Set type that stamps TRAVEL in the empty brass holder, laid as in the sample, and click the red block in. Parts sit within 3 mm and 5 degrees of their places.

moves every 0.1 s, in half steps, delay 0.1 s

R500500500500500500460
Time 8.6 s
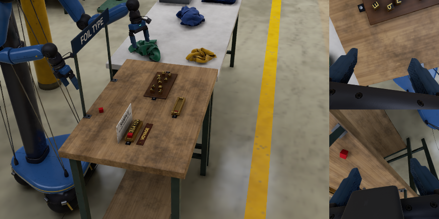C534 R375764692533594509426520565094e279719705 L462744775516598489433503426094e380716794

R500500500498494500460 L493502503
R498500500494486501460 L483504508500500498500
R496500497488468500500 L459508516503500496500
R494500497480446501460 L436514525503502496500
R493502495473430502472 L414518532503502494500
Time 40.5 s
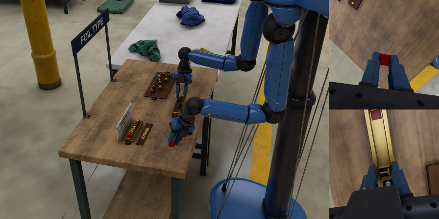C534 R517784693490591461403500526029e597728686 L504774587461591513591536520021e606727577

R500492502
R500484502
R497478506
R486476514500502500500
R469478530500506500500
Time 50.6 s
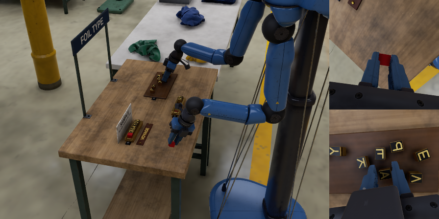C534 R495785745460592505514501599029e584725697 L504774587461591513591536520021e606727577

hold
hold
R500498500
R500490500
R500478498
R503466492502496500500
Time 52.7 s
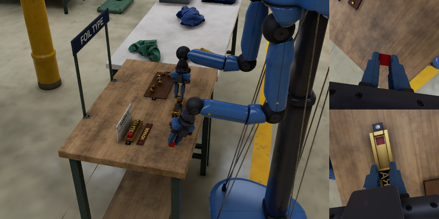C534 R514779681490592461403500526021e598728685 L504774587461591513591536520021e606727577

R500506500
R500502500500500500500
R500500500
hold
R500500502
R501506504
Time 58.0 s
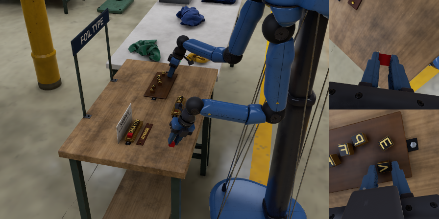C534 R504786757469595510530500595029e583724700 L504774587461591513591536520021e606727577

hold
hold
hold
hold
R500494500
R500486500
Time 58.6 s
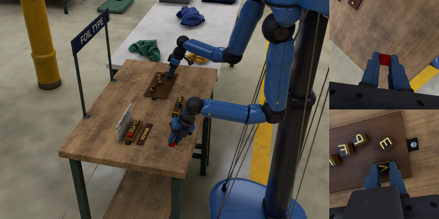C534 R504785757469595510530500595021e583725700 L504774587461591513591536520021e606727577

R501474496
R501462490500504502500
R504458470498516502500
R507464440495532503500
R509474412495548503500
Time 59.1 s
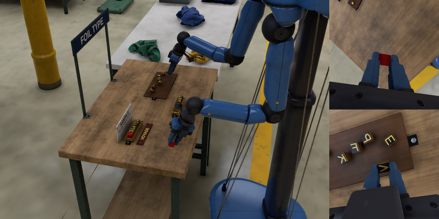C534 R505776750469594512542502591021e587726695 L504774587461591512591536520021e606727577

R512486391495558503500
R513496381493564503500
R512500378493566503500
R512500378493566503500
R512500378494568501500
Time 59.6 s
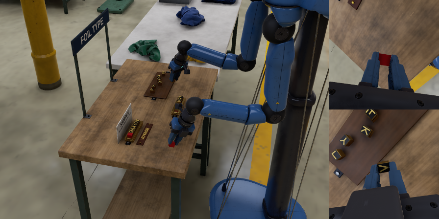C534 R508774718478594525586507551021e599728685 L504774587461591512591536520021e606727577

R512500378494568497500
R510500376497570493500
R511504380499568492500 L500500500500502500500
R510508390499562492500
R507512412501550492500 L500500500500500500500
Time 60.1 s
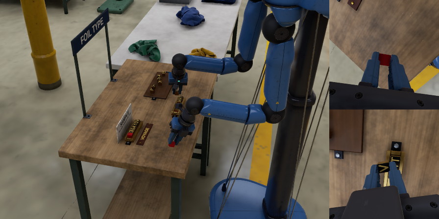C534 R512775686500595531599503490021e590727683 L504774587461591513591536519021e606727577

R504518444501532494500
R502522470501518496500
R502518488
R500510498
hold
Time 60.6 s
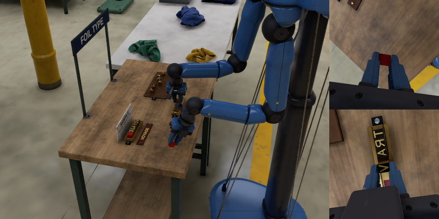C534 R513780677508594532597500474021e585726680 L504774587461591513591536520021e606727577

hold
hold
R499506504
R501514506
R501514504
R502512502
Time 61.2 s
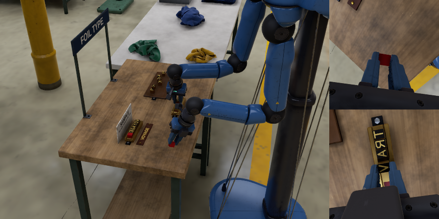C534 R513782678509594532597500474021e585726681 L504774587461591513591536520021e606727577

R500510500
R500508500
R501504504
R503502508
hold
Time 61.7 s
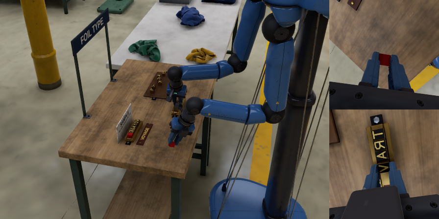C534 R513784679508595532597500474021e586726681 L504774587461591513591536520021e606727577

hold
hold
R500500500500500500510
R500500500500500500508
hold
hold
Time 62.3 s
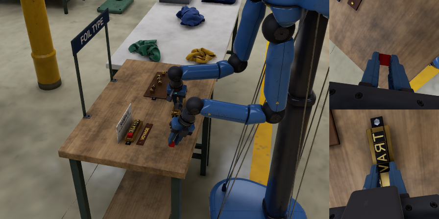C534 R513784679508595532597500474031e586726681 L504774587461591513591536520021e606727577

R500496500
R500490500
R499484504500498500500
R499478510498494502500
R496474528497482504500
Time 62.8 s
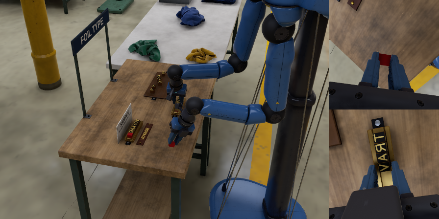C534 R513782680508595531597500475029e587726681 L504774587461591513591536520021e606727577

R490478555497464506500
R484484583495446507500
R479492602497432508500
R478496610499426508500
R476498612501424506500
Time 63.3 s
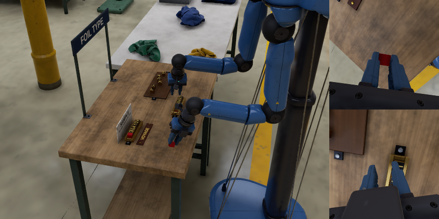C534 R509777700489596526598506521029e596727685 L504774587461591513591536520021e606727577

R475500614505424505500
R475500616508424503500
R475500616508426501500
R475500616508426501500
R475502616508426499500
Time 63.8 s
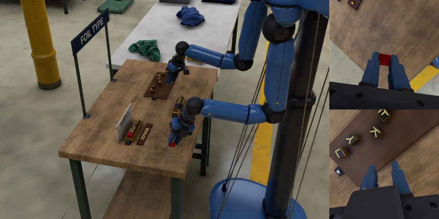C534 R502777731471594515560506580029e590727690 L504774587461591513591536520021e606727577

R475504614508426499500
R477506606506430499500
R480508594505438497500
R486506571505454497500
R492504539502472498500
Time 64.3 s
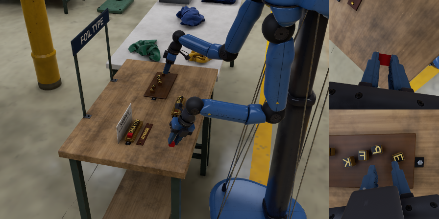C534 R495779760467594499500501600029e574720709 L504774587461591513591536520021e606727577

R498504516502486500500
hold
hold
hold
hold
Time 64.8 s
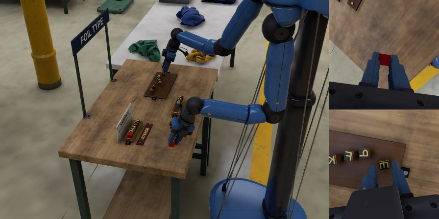C534 R495780763467594497491500600029e573719711 L504774587461591513591536520021e606727577

hold
hold
R498500500
hold
hold
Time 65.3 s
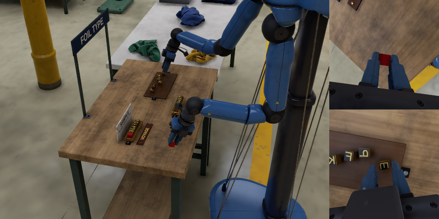C534 R494780763467594497491500600029e572719711 L504774587461591513591536520021e606727577

hold
R502508500
R502516500
R500522500
R500520500
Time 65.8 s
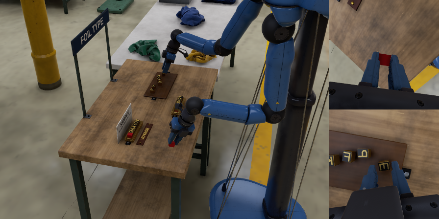C534 R495783763467594497491500600029e572719711 L504774587461591513591536520021e606727577

R500514500
R500508500500498500483
hold
hold
hold
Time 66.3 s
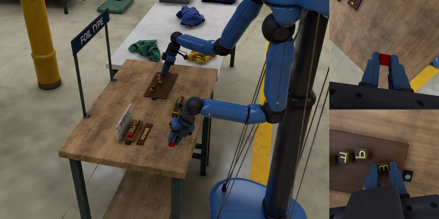C534 R495786763467594496490500600021e572718712 L504774587461591513591536520021e606727577

hold
R500490500
R500478498500502500500
R503466492500504500500
R505460482500510500500
R508460457498526502500
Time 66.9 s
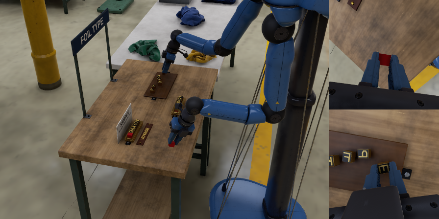C534 R495780762467594497493500600021e574720709 L504774587461591513591536520021e606727577

R513468427498542502500
R516482401496558501500
R520492388493568503500
R521498382492570503500
R521500382492572503500
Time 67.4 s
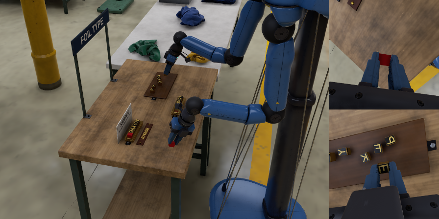C534 R499774739468594511541504591021e589727691 L504774587461591513591536520021e606727577

R519500382492572501500
R519500382492572499500
R519500382492574497500
R521500382494574497500
R519500382497574495500
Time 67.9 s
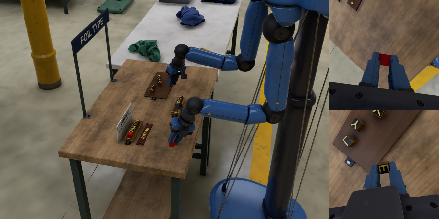C534 R505774706480595524590507543021e596727685 L504774587461591512591536520021e606727577

R519502382499574492500
R518506389501570490500
R516510403503562490500
R510516429501544492500
R506520456501526496500
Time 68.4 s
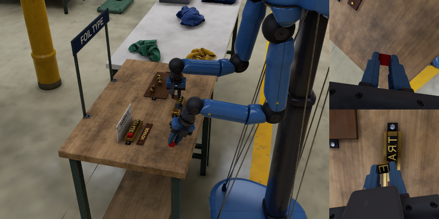C534 R511776677504595532598502483021e584726680 L504774587461591513591536520021e606727577

R503520480500514498500
R501514496
R500506500
R500502500
hold
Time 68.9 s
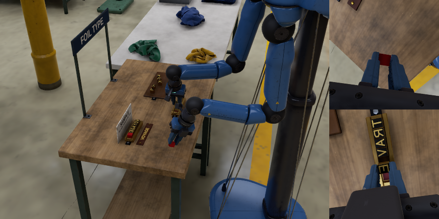C534 R512780673508595531597500474021e583726679 L504774587461591513591536520021e606727577

hold
R501506504
R501512506
R501514504
R500512502
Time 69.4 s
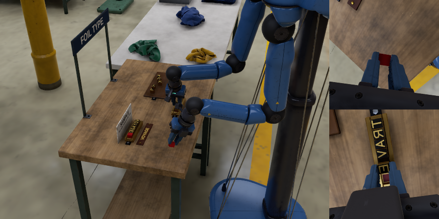C534 R512782674508595532597500474021e583726679 L504774587461591513591536520021e606727577

R502510502
R500510502
R501506504
R501502506
R501500506
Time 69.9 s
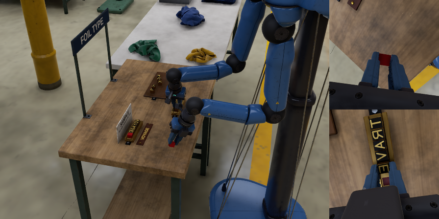C534 R512784675508595531597500474021e584726680 L504774587461591513591536520021e606727577

hold
hold
hold
R500500500500500500510
R500500500500500500508
hold
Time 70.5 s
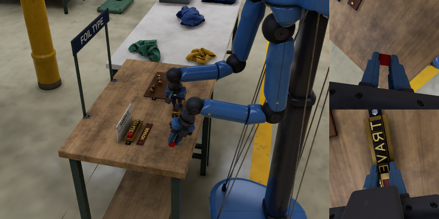C534 R512784675509595531597500474022e584726680 L504774587461591513591536520021e606727577

hold
hold
hold
R500496500
R500490500
R498482502
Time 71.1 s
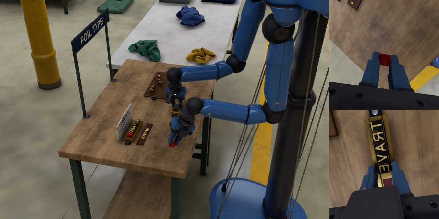C534 R512783675509595531597500474029e584726680 L504774587461591513591536520021e606727577

R495476507501500504500
R485474520503500510500
R472476540504502517500
R457480558505504521500
R445488573505504521500
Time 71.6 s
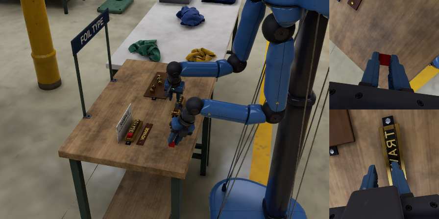C534 R506777683498594534595512473029e585726681 L504774587461591513591536520021e606727577

R438496580506506515500
R435498584505508507500
R435500584504510499500
R438504582502512488500
R441508574501512480500
